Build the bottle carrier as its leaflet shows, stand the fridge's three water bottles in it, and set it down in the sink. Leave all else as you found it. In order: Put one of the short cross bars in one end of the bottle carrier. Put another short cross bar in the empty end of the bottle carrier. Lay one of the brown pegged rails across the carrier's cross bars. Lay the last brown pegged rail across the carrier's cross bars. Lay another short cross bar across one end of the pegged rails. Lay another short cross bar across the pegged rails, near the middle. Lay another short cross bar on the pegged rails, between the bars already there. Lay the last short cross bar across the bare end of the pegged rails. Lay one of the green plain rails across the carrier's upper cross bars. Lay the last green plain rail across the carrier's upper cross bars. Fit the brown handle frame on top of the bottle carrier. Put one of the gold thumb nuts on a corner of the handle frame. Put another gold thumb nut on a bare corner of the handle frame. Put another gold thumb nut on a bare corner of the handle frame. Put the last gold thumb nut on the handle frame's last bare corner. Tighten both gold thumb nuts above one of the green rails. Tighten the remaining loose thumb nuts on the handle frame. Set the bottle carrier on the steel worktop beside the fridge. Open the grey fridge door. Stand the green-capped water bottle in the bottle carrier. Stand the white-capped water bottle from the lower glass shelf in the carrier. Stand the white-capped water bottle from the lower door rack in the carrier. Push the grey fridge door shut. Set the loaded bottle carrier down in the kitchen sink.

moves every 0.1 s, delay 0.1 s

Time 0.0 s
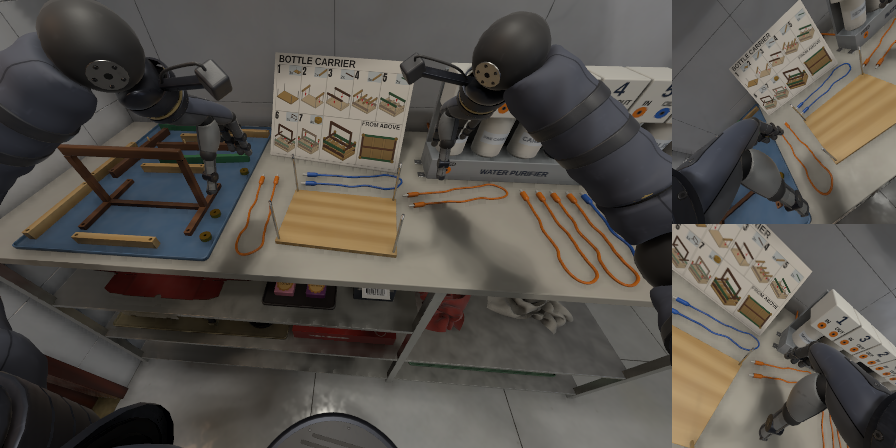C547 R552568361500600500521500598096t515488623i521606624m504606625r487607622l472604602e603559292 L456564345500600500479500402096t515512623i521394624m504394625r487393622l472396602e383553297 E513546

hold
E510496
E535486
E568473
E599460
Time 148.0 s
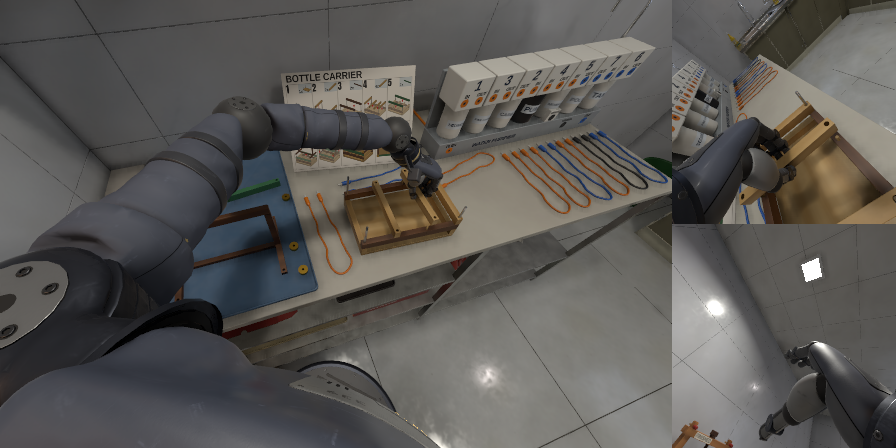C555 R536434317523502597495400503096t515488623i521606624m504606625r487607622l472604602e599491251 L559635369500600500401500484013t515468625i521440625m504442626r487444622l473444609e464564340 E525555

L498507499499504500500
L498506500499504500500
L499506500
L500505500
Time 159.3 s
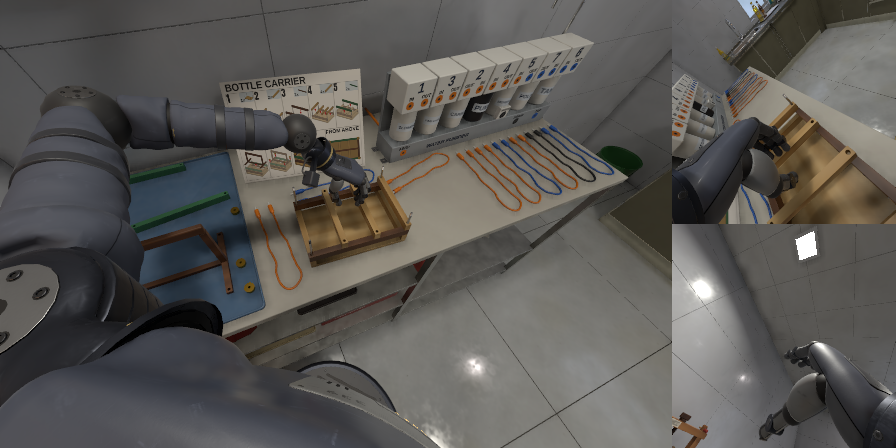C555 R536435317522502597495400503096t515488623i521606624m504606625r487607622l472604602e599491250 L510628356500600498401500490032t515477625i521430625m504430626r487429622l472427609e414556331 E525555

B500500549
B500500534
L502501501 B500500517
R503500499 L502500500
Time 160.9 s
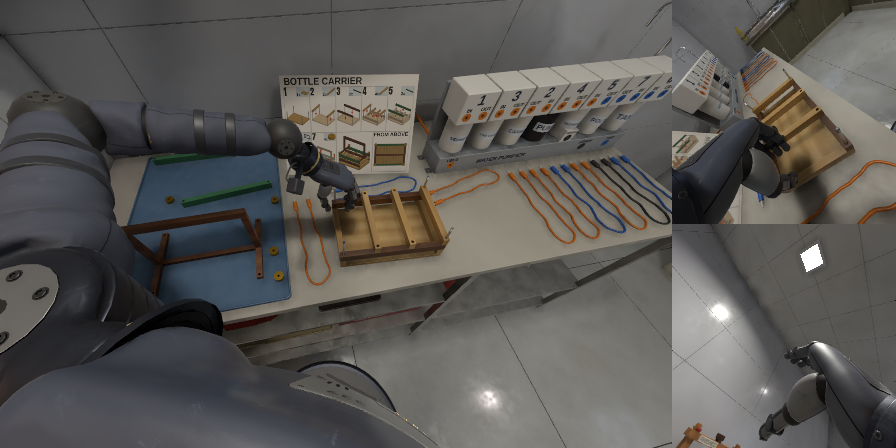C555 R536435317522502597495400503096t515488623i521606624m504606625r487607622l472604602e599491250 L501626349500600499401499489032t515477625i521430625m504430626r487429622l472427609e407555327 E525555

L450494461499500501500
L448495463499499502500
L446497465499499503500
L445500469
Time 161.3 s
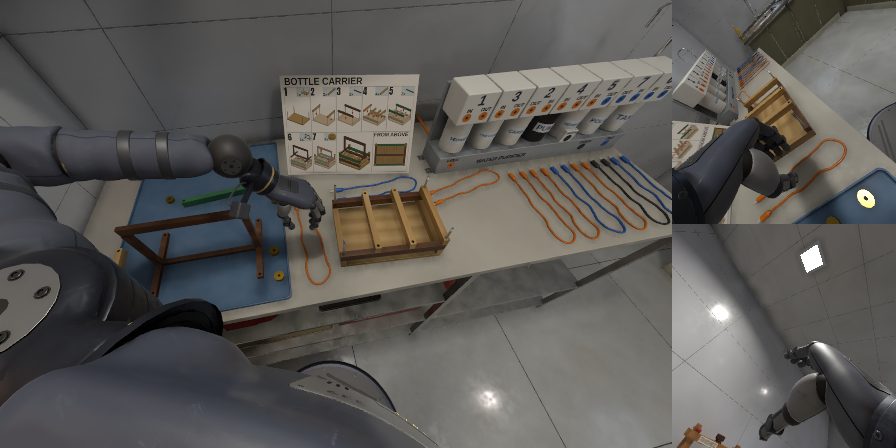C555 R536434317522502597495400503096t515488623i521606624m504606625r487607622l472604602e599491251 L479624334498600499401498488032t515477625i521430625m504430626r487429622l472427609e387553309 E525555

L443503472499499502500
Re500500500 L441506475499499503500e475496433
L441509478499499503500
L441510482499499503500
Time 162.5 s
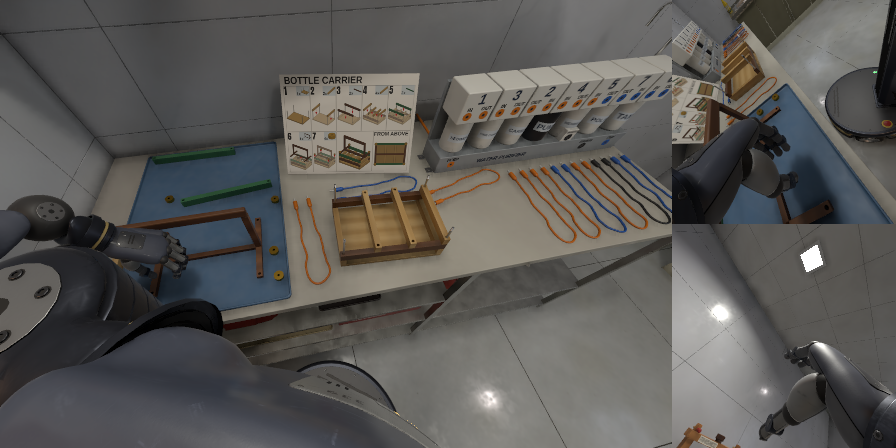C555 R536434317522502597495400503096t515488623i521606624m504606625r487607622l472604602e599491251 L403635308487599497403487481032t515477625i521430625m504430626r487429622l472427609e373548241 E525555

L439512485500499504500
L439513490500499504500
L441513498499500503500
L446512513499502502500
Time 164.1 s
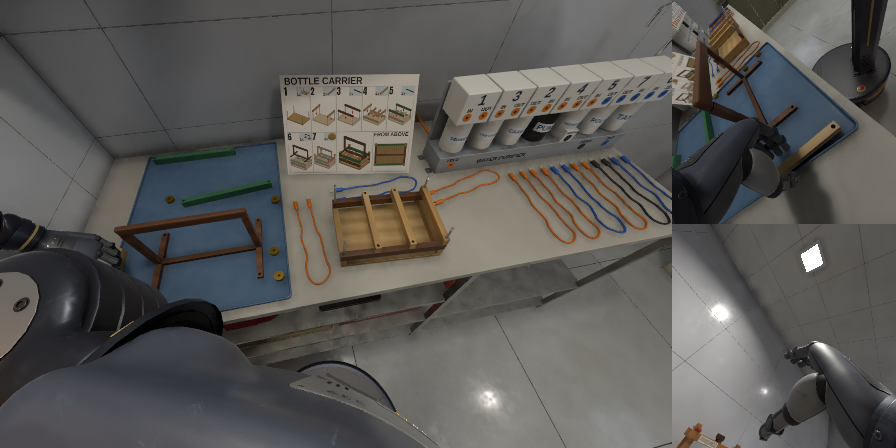C555 R536434317523502597495400503096t515488623i521606624m504606625r487607622l472604602e599491251 L359645314481598497403481486032t515477625i521430625m504430626r487429622l472427609e371556253 E525555

L507512497500498500500
L506517497
L504518498500499500500
L502517499
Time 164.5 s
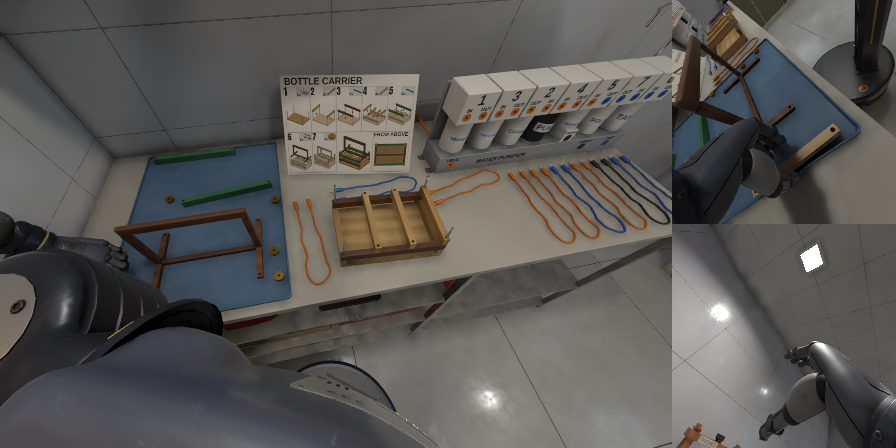C555 R536434317523502597495400503096t515488623i521606624m504606625r487607622l472604602e599491251 L361650313481598497403481484032t515477625i521430625m504430626r487429622l472427609e371558253 E525555

L501515500
L500509500
hold
hold
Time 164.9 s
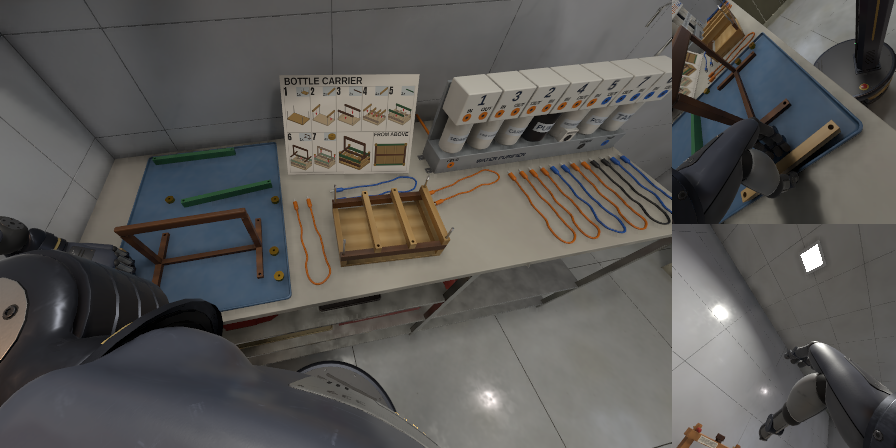C555 R536434317523502597495400503096t515488623i521606624m504606625r487607622l472604602e599491251 L361655313481598497403481483032t515477625i521430625m504430626r487429622l472427609e371560254 E525555

Lt500493500i500504500m500505500r500505500l500504500
Li500505500m500506500r500506500l500505500
Lt500493500i500505500m500506500r500506500l500505500
Lt500494500i500505500m500506500r500506500l500505500
Lt500494500i500505500m500506500r500506500l500505500
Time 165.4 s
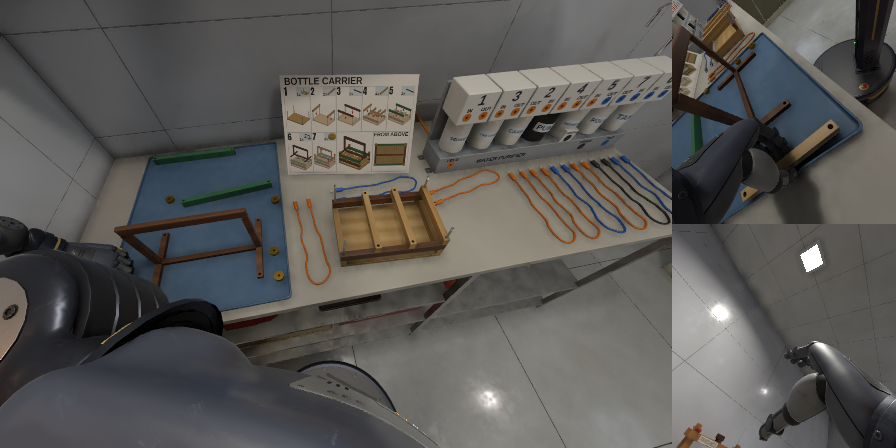C555 R536434317523502597495400503096t515488623i521606624m504606625r487607622l472604602e599491251 L361655313481598497403481483020t515470625i521435625m504436626r487436622l472432609e371560254 E525555

Lt500499499i500505500m500506500r500506500l500505500
Li500505500m500506500r500506499l500506500
Lt500497499i500502500m500501499r500505499l500506500
Lt501490498i500501499m500501499l500506500
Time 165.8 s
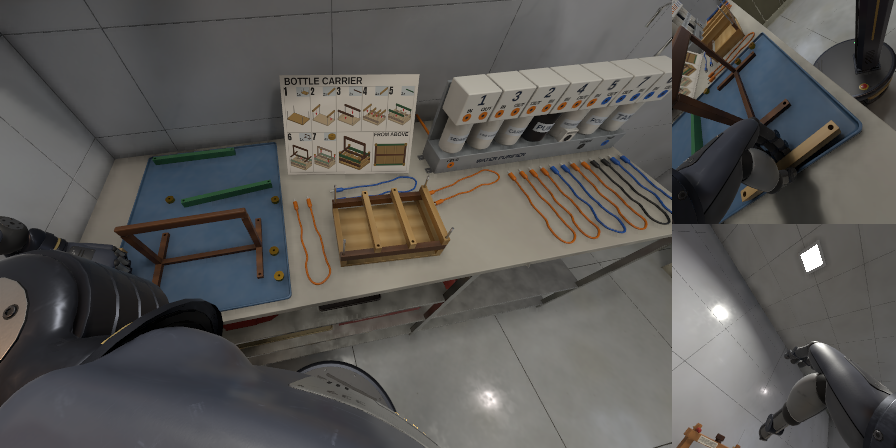C555 R536434317523502597495400503096t515488623i521606624m504606625r487607622l472604602e599491251 L361655313481598497403481483014t515471625i521441626m504442626r487444622l472439609e371560254 E525555

Lt501488498r500502500
Lt501490498r500501500
Li499502499
Lr501502499
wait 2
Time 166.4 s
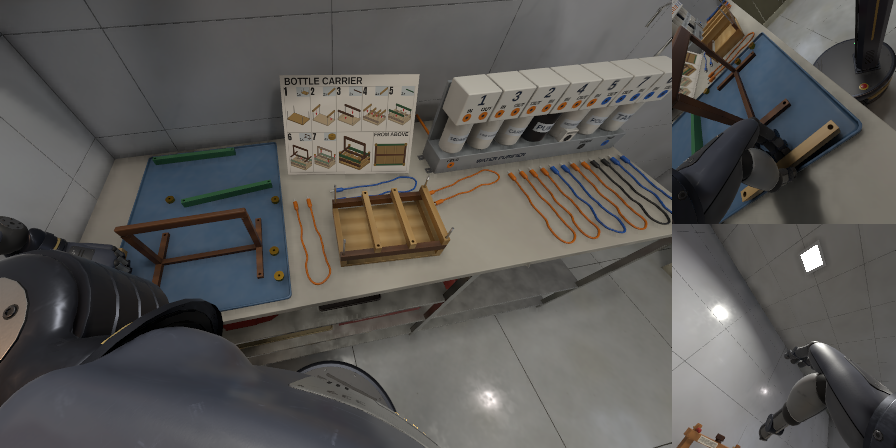C555 R536434317523502597495400503096t515488623i521606624m504606625r487607622l472604602e599491251 L361655313481598497403481484013t515469625i521440625m504441626r487444622l472444609e371560254 E525555

L501491500
L501480500
L500463499
L500449499
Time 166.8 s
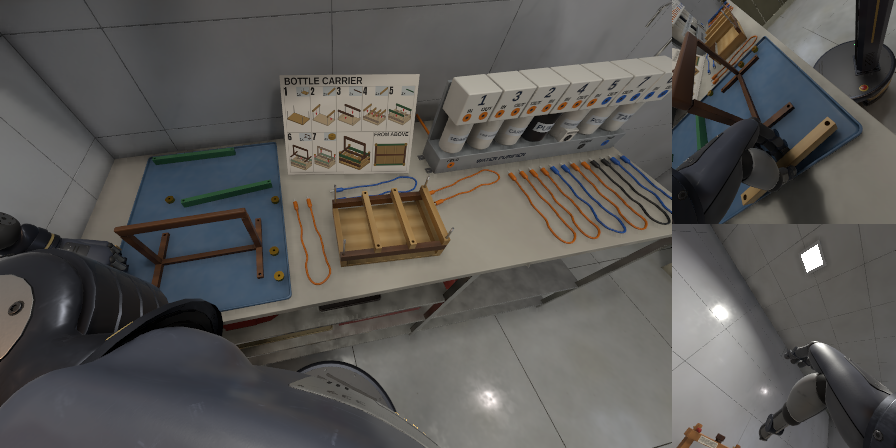C555 R536434317523502597495400503096t515488623i521606624m504606625r487607622l472604602e599491251 L361650312481598497403481484013t516468625i520439625m504441626r488444622l472444609e371558253 E525555

L501440500
L504438502500500499500
L514442507500502499500
L525447513500503499500t498493498m500502499
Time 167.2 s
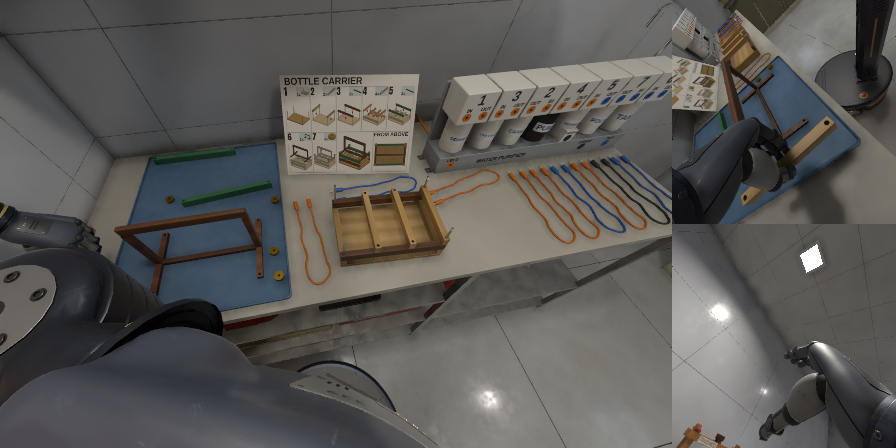C555 R536434317523502597495400503096t515488623i521606624m504606625r487607622l472604602e599491251 L362625313481598497403481484013t516468625i520439625m504441626r488444622l472444609e372549246 E525555

L537455519500505499500
L544462523500506498500
L549470524500505498500
L552476523499503498500
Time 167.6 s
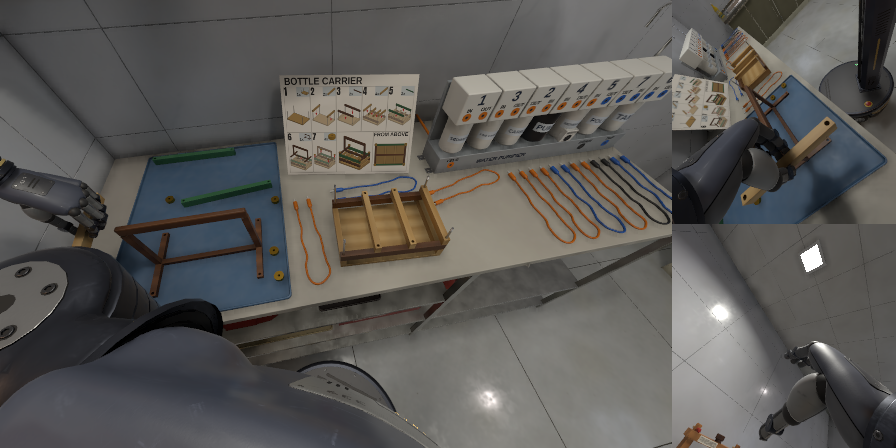C555 R536434317523502597495400503096t515488623i521606624m504606625r487607622l472604602e599491251 L379607322483599499402483491012t515468625i520439625m503441626r488444622l472444609e372544247 E525555

L555485523e498502524
L558493522500501499500e498504526
L559500521501499499500e499505529
L559503521501498499500
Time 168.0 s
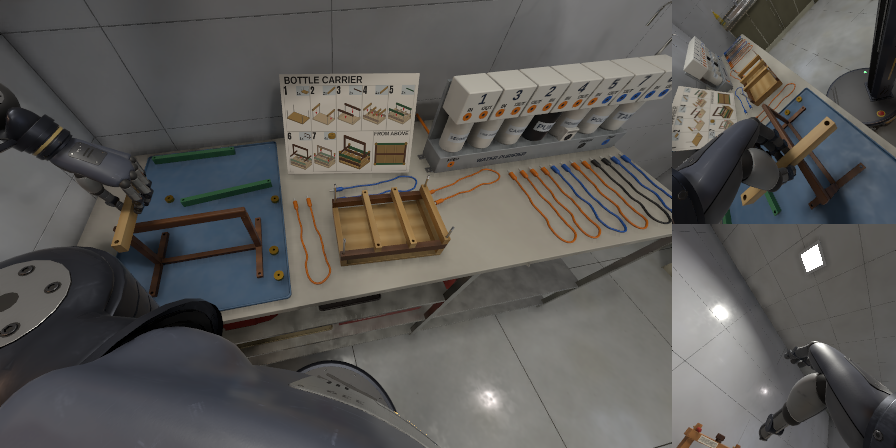C555 R536434317522502597495400503096t515488623i521606624m504606625r487607622l472604602e599491251 L402601331484599498402484494013t515468625i520439625m503441626r488444622l472444609e371544256 E525555

L559506520500498499500
L559506520500498499500
L559507520501497499500
L560507519
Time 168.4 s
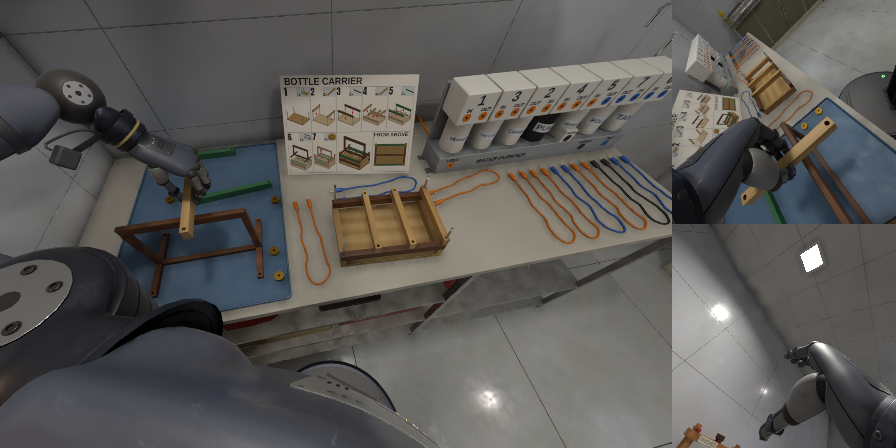C555 R536434317523502597495400503096t515488623i521606624m504606625r487607622l472604602e599491251 L427604340485599498402485490012t515468625i520439625m503441626r488444622l472444609e372545272 E525555

L560506516501498499500
L560507514
L561508511500500499500
L562509509500501499500
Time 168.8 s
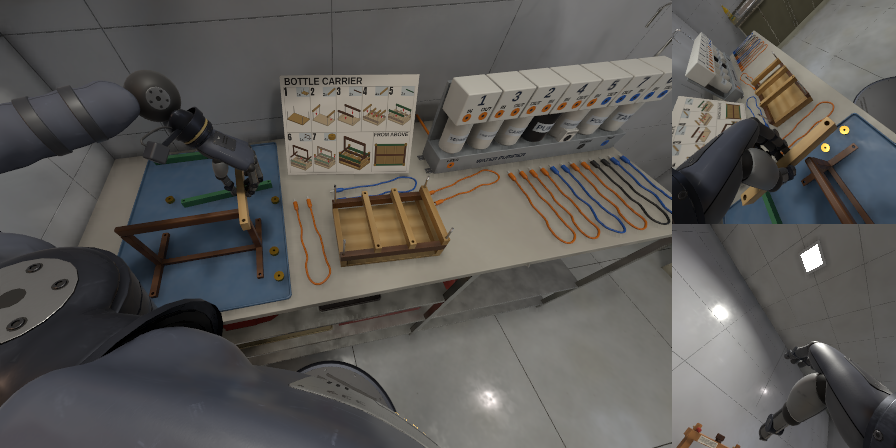C555 R536434317523502597495400503096t515488623i521606624m504606625r487607622l472604602e599491251 L453607347485599498402485488012t515468625i520439625m503441626r488444622l472444609e377549292 E525555

L562509506501502498500
L561510503501502498500e532511543
L561510501501503499500e535510541
L561510500501503499500e541511540
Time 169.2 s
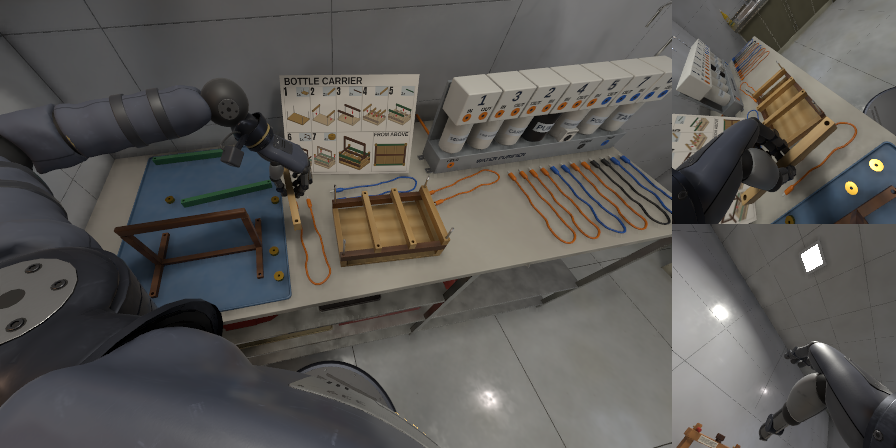C555 R536434317523502597495400503096t515488623i521606624m504606625r487607622l472604602e599491251 L479611349487599498401487491012t515468625i520439625m503441626r488444622l472444609e390555312 E525555

L559512500500503499500e541513535
L552514500500502499500e539510529
L534516500500502499500e525508517
L515516500501501499500
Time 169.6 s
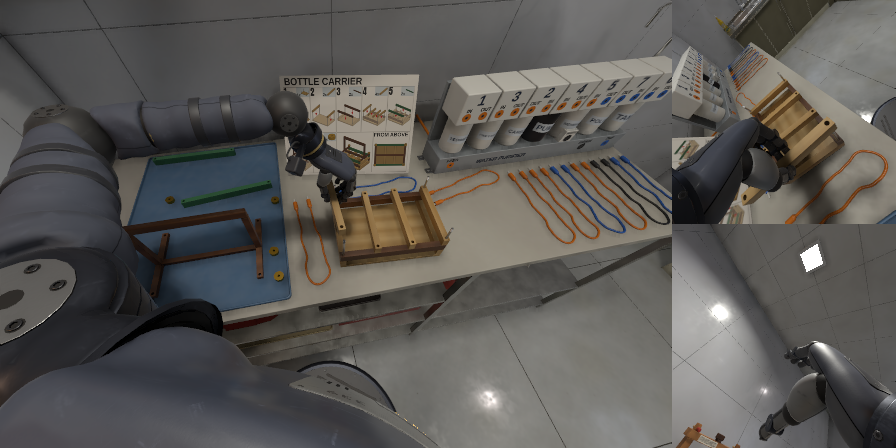C555 R536435317523502597495400503096t515488623i521606624m504606625r487607622l472604602e599491251 L503617349488599499401488495012t515468625i520439625m503441626r488444622l472444609e407560327 E525555

L502511499
hold
L499500500
hold
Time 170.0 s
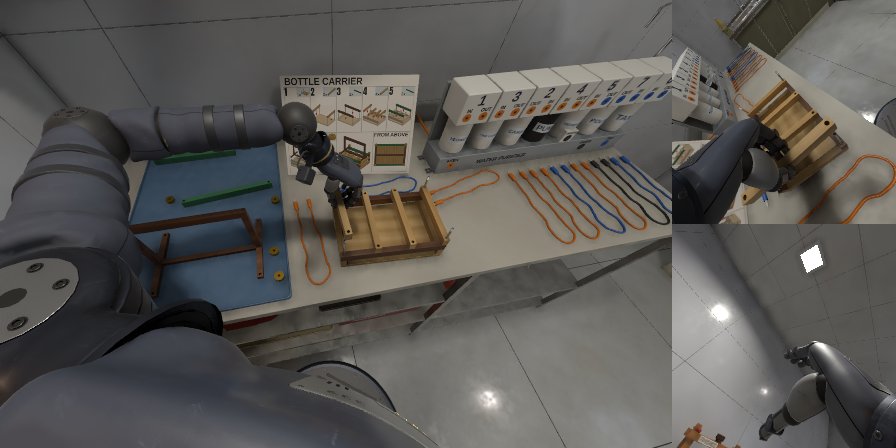C555 R536434317523502597495400503096t515488623i521606624m504606625r487607622l472604602e599491251 L505621349489599500401489495012t515468625i520439625m503441626r488444622l472444609e411562329 E525555

hold
hold
hold
Lt498493498i501504499m501503498
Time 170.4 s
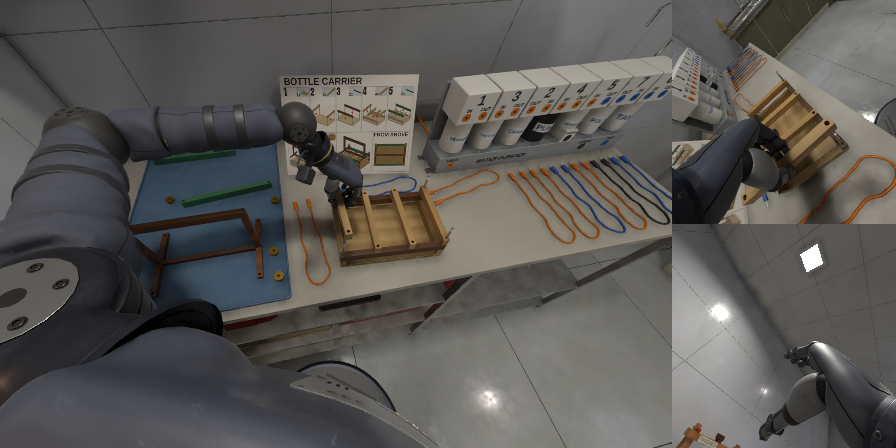C555 R536435317523502597495400503096t515488623i521606624m504606625r487607622l472604602e599491251 L505621350489599500401489495012t515468625i520439625m503441626r488444622l472444609e410562329 E525555

hold
hold
L500503500500502500500
L499506500500504500500
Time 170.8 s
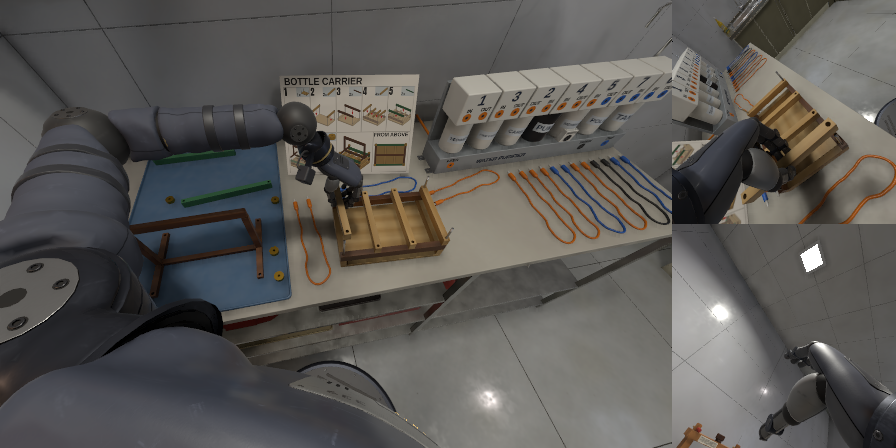C555 R536435317523502597495400503096t515488623i521606624m504606625r487607622l472604602e599491251 L505621350489599500401489495012t515468625i522439625m504442625r488444622l472444609e410562329 E525555

L499507499500505500500
L499507500500504500500
L499507500500503500500
L500506500
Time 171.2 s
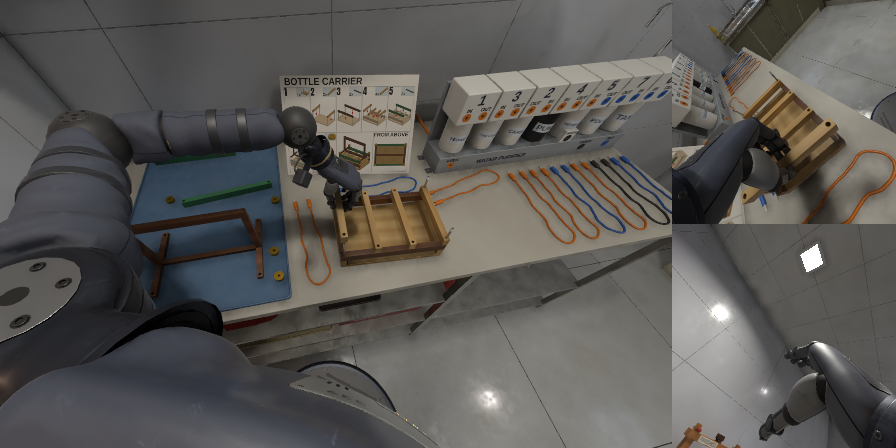C555 R536435317523502597495400503096t515488623i521606624m504606625r487607622l472604602e599491251 L504624350489599500401489501012t515468625i522440625m504442625r488444622l472444609e411563329 E525555

L500506499
L500506500i500503500m500502500
hold
hold
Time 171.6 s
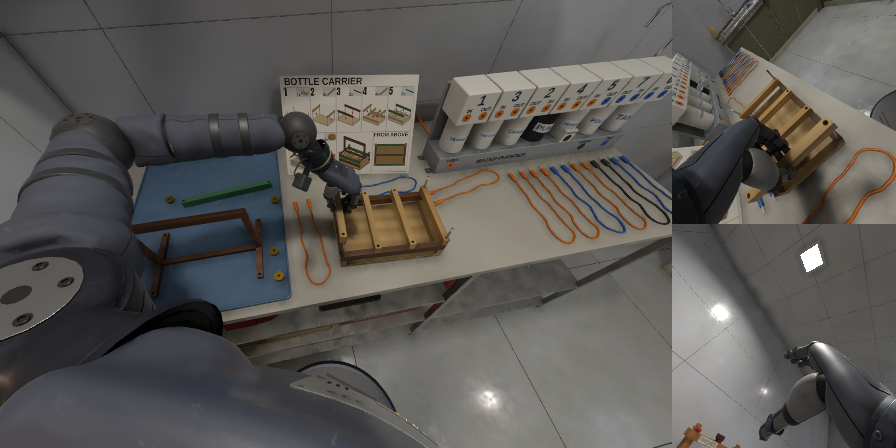C555 R536435317523502597495400503096t515488623i521606624m504606625r487607622l472604602e599491251 L504627350489599500401489502013t514468625i522439626m504441625r488444622l472444609e411564329 E525555

hold
L500500499
hold
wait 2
L501500500500499500500
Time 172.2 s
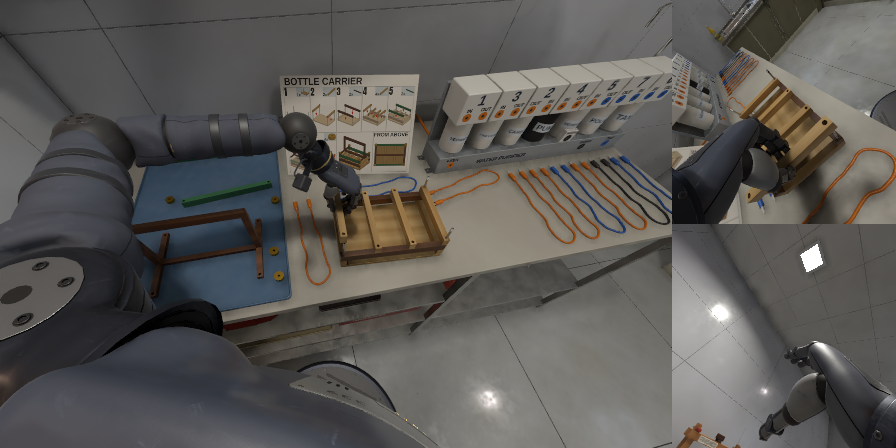C555 R536435317523502597495400503096t515488623i521606624m504606625r487607622l472604602e599491251 L504627349489599500401489502013t514468625i522439626m504441626r488444622l472444609e411564329 E525555

Lt501493498
L501500500500499500500
hold
hold
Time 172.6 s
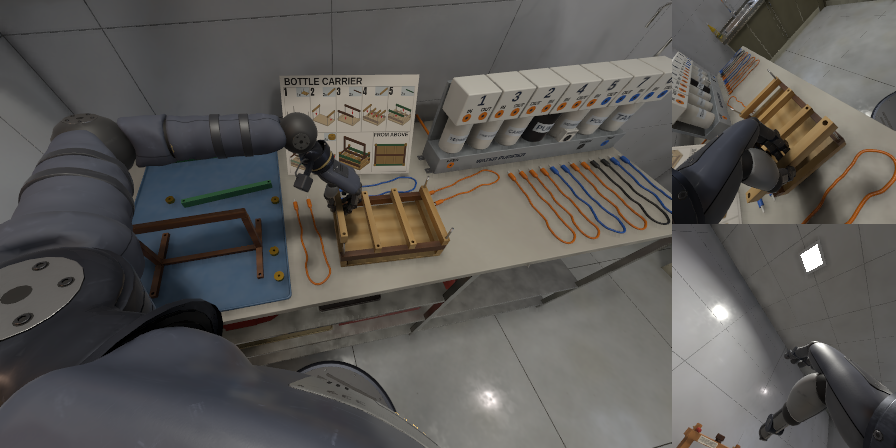C555 R536435317523502597495400503096t515488623i521606624m504606625r487607622l472604602e599491251 L504627350489599500401489501013t515468625i522440626m504441626r488444622l472444609e411564329 E525555

hold
hold
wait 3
L500497499501500499500
L500494499503500498500
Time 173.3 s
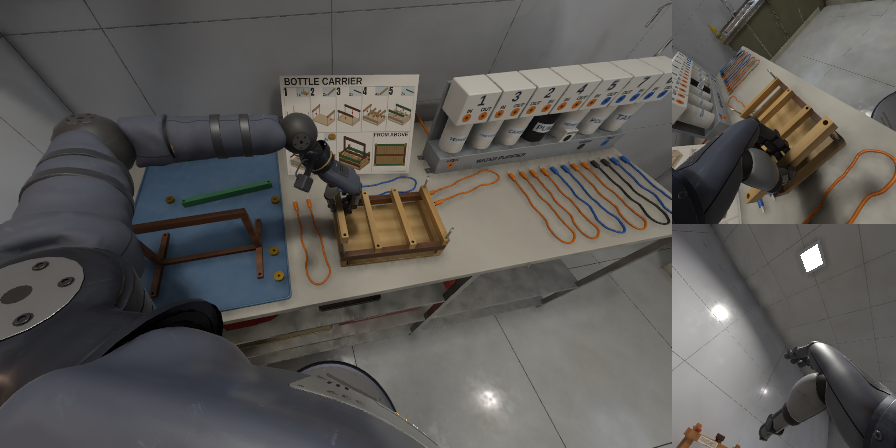C555 R536435317523502597495400503096t515488623i521606624m504606625r487607622l472604602e599491251 L504627350489599500401489501013t515468625i522439626m504441626r488444622l472444609e411564329 E525555

L499492499504500497500
L499492498504500497500
L499493499504500497500
L499495499504500498500
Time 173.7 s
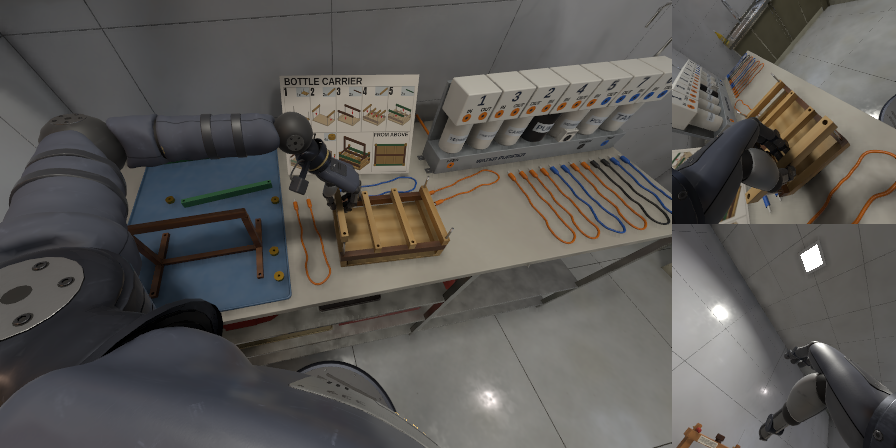C555 R536435317523502597495400503096t515488623i521606624m504606625r487607622l472604602e599491251 L504624349493600506400493501013t515468625i522439626m504441626r488444622l472444609e409563328 E525555

L500499500
L500503500
L500505500
L500505500
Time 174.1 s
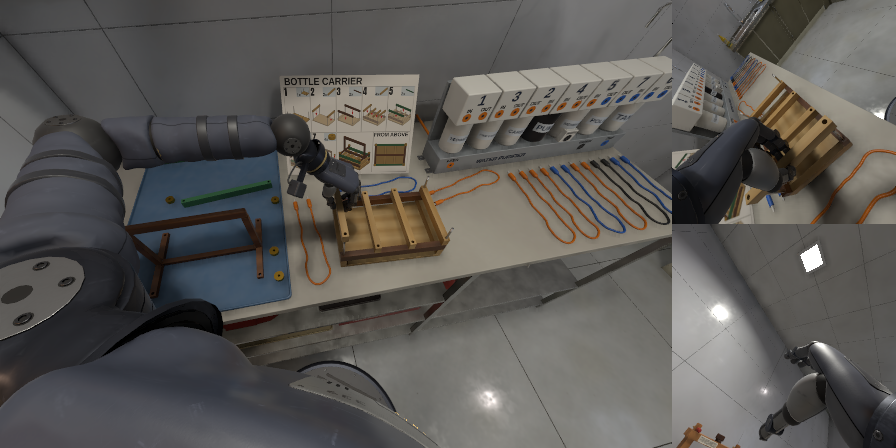C555 R536435317523502597495400503096t515488623i521606624m504606625r487607622l472604602e599491251 L504624349494599508400494500013t515468625i522439626m504441626r488444622l472444609e407563327 E525555

L500505500
L500505500
L500504499
hold
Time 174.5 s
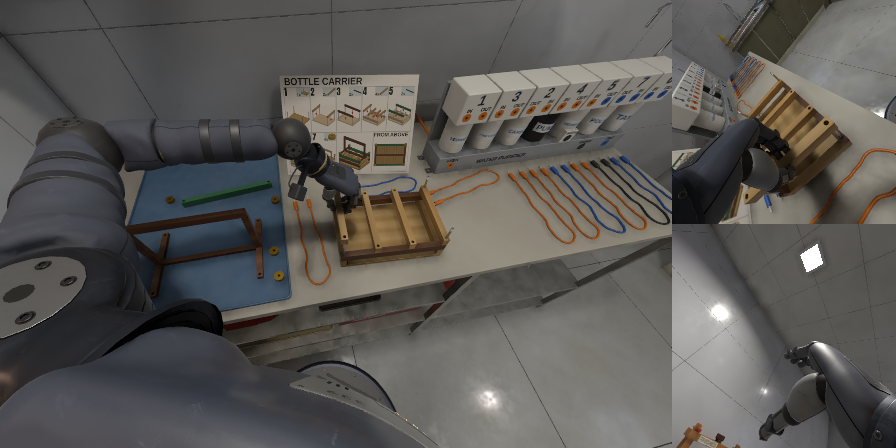C555 R536435317523502597495400503096t515488623i521606624m504606625r487607622l472604602e599491251 L504626349494599508400494500013t515468625i522439626m504441626r488444622l472444609e408564327 E525555

hold
Li499504498
hold
hold
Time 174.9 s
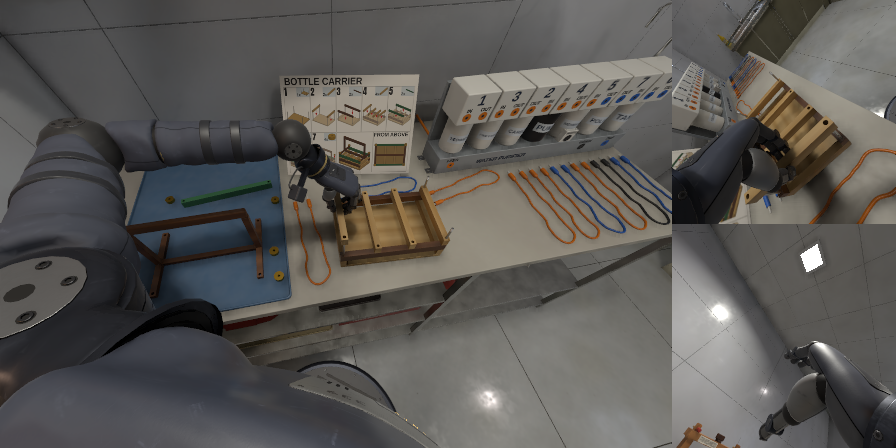C555 R536435317523502597495400503096t515488623i521606624m504606625r487607622l472604602e599491251 L504626349494599508400494501013t515468625i521439625m504442626r488444622l472444609e408564327 E525555

hold
hold
L500506500
L500513500
L500523500
